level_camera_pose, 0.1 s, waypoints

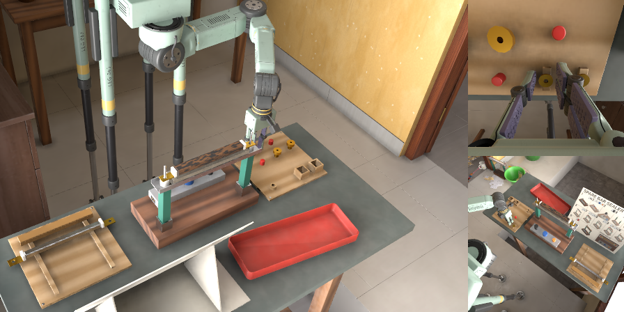R 184 1141 1320, 0 100 0, -81 0 -58, 30. Base. Camera 1166, 7 67 74, 100 -10 0
R546785580500600500419500442030 B500500500

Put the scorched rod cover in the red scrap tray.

R545781579500600500419500442039
